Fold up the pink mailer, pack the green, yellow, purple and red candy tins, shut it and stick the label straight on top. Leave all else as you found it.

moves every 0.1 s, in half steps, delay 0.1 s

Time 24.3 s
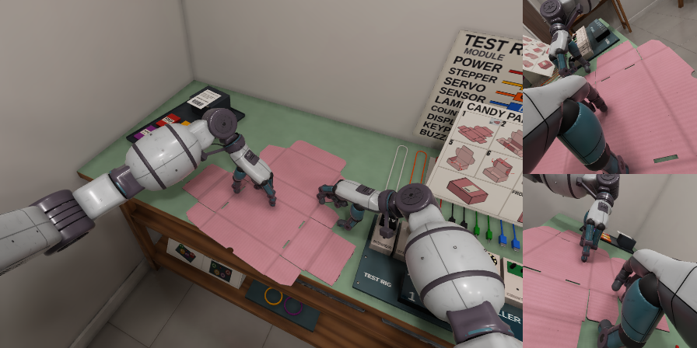C545 R552682391468593516438467571038t522518643i522598645m509554593e585627257 L496682407500600501409500542069t522503653i521382654m508445593e389644353

R492510514
R492510514 Li501499501
R492510512
R492510512
R492512512 Lt498497500
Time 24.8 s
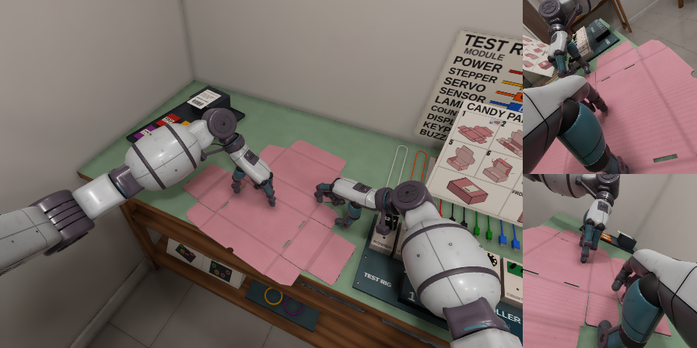C545 R551681392468594515438467571040t522516644i522598645m509554593e584627258 L496682407500600501409500542069t521503653i521382655m508445593e389644353

R490512512 L498544501
hold
R491512510t501503500
R493512509t501504499 Lt499496501i502498499
hold
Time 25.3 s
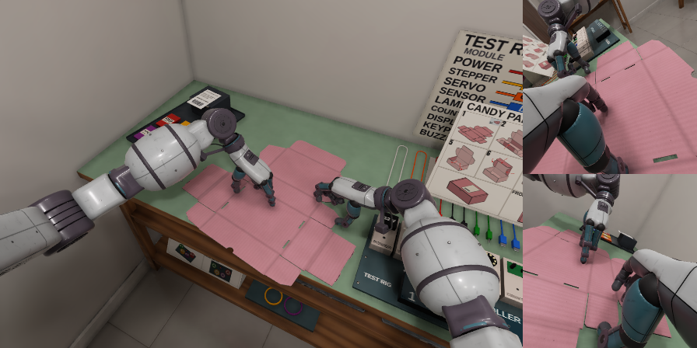C545 R550681393469594515437468571041t522515644i522598645m509554593e584626259 L496682407500600501409500541069t521503653i521382655m508445593e389644353

Rt501505499
Rt501505499
R491512510501500504500
Rt501505498
R490510512
Rt501505498 L498546501
R490506512
R489502511t501506497
R489496511 Lt498495501i501499501
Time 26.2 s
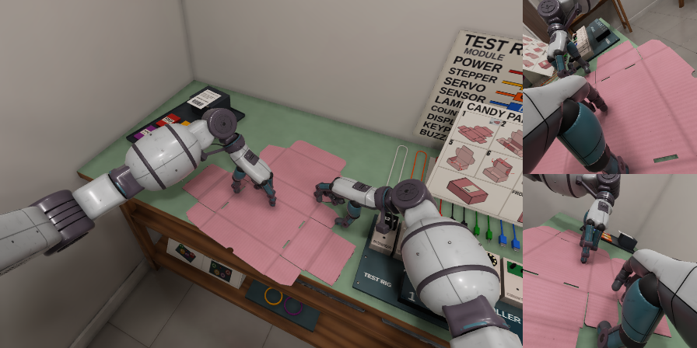C545 R551681393468594515437467571040t522516644i522598645m509554593e584626259 L496682407500600501409500541069t522503653i522382654m508445593e389644353

R490488512t501507497
R488482513
R481472518
R473462525 Lt499496500i500501500
R461460534t501507497 Lt500491501i500507501m500500497
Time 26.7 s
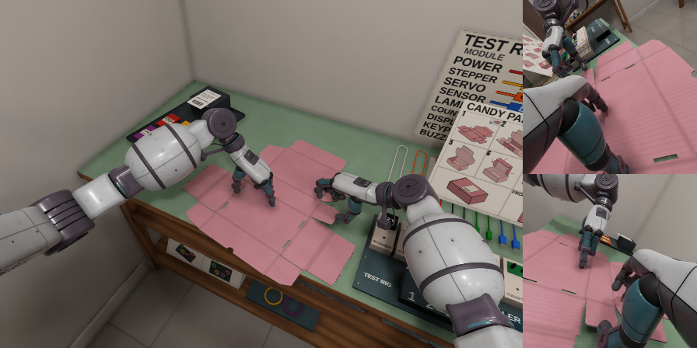C545 R550674393468594515437467571039t522517643i522598645m509554593e586624259 L496682407500600501409500541068t522503653i522382655m508445593e389644353

R453468539t501507498 Lt500486501i500512501m500501496
R446484544e489496532 Li501512501
R449496545t500501501e486498535 Lt500487501i501511501m500500496
R450510544t500498501e477506536 Lt500490501i501509501m500500496
R452520544t499497501e473510536 Lt500492501i501507501m500500496
